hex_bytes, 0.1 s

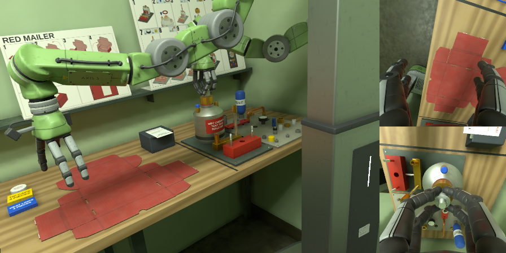R 39 239 1175, 0 100 0, -65 0 76, 0, tips 19 -9 145, 18 8 145, -18 9 145, -18 -10 145. L -345 279 619, 0 100 0, -74 0 68, 126, tips 18 74 147, 18 -74 147, -18 -74 147, -18 74 147. Base. Camera 458, -4 31 95, 99 12 0

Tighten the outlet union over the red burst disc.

8008017FB8007FF95AFFF800800800800800800800800800800800800800800800800800800000800800800800800800800800800800800800800800800
